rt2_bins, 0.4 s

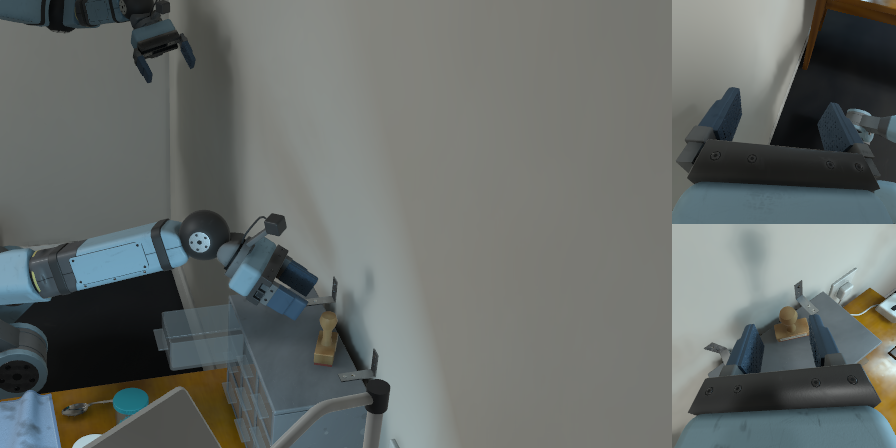R 622 -865 309, 77 -46 -44, -51 -86 0, 56. L 574 24 325, 30 -75 -59, -95 -23 -19, 94. Camera 226 -2041 1175, 30 81 -51, 95 -31 8

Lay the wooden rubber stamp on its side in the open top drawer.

0 150 112 108 128 128 136 134 128 128 128 128 128 128 0
